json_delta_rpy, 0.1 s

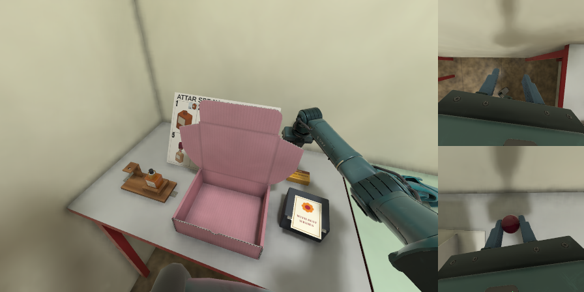R 632 -457 59, 37 -14 -92, -33 -94 1, 33. L 271 467 177, 24 25 -94, 72 -69 0, 50. Base. Head -13 39. Camera 113 -19 552, 76 -17 -63, -22 -98 0

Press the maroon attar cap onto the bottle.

{"right": {"position": {"x": -1.2, "y": -2.0, "z": 22.7}, "rotation": {"roll": 0.3, "pitch": 0.1, "yaw": 1.3}, "grip": 0.00}}
